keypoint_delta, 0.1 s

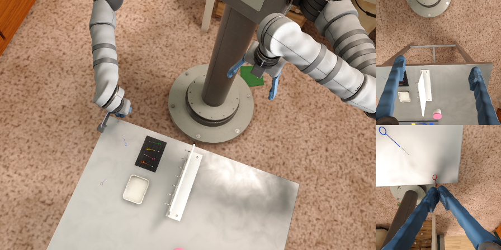R -159 1235 493, 3 98 17, -98 0 21, 0. L 262 922 475, 0 100 0, 86 0 -51, 124. Camera 1243, 7 94 34, 100 -8 0

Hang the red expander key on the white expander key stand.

R500497500
